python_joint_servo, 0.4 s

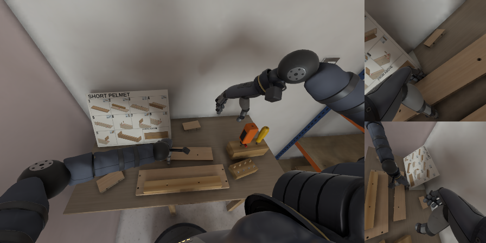R joints 122 100 -101 133 97 -71 6, 374 -332 1174, 0 0 -100, 87 50 0, 59, tips 15 10 125, 21 83 126, 4 84 125, -13 84 122, -28 86 109. L joints 68 4 -106 86 30 -60 80, 491 -121 865, 0 0 -100, -91 41 0, 94, tips 15 8 124, 21 -101 125, 4 -102 125, -12 -102 122, -28 -101 104. Torso joints 790. Base. Camera 123 -33 1502, 63 -28 -72, -41 -91 0
right.servo_j([2.124, 1.738, -1.762, 2.329, 1.688, -1.243, 0.104])
right.gripper.move(0.059)
right.move_thumb(0.015, 0.010, 0.125)
right.move_index(0.021, 0.083, 0.126)
right.move_middle(0.004, 0.084, 0.125)
right.move_ring(-0.013, 0.084, 0.122)
right.move_little(-0.028, 0.086, 0.109)
left.servo_j([1.194, 0.066, -1.855, 1.495, 0.525, -1.051, 1.402])
left.gripper.move(0.094)
left.move_thumb(0.015, 0.008, 0.124)
left.move_index(0.021, -0.101, 0.125)
left.move_middle(0.004, -0.102, 0.125)
left.move_ring(-0.012, -0.102, 0.122)
left.move_little(-0.028, -0.101, 0.104)
torso.move(0.790)
base.move(0.000, 0.000, 0.000)

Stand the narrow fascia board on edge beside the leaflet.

right.servo_j([2.125, 1.739, -1.762, 2.330, 1.689, -1.243, 0.105])
right.move_thumb(0.015, 0.009, 0.125)
right.move_index(0.021, 0.084, 0.126)
left.servo_j([1.195, 0.066, -1.854, 1.496, 0.525, -1.052, 1.403])
left.gripper.move(0.059)
left.move_thumb(0.015, -0.008, 0.125)
left.move_index(0.021, -0.084, 0.126)
left.move_middle(0.004, -0.085, 0.125)
left.move_ring(-0.012, -0.085, 0.122)
left.move_little(-0.028, -0.088, 0.109)
